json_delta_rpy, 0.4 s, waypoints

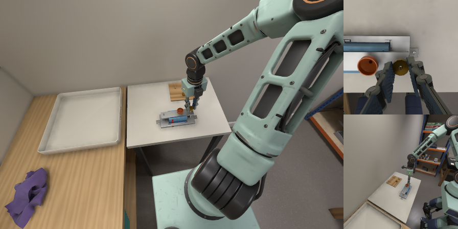R 422 -62 104, -2 -2 -100, 24 -97 2, 25. Base. Camera -10 122 712, 55 -10 -83, -19 -98 0

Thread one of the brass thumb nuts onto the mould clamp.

{"arm": {"position": {"x": 0.0, "y": 0.0, "z": 20.0}, "rotation": {"roll": 0.5, "pitch": -0.1, "yaw": 0.0}, "grip": 0.00}, "base": {"forward": 0.3, "left": 0.0, "turn_left": 0.0}}
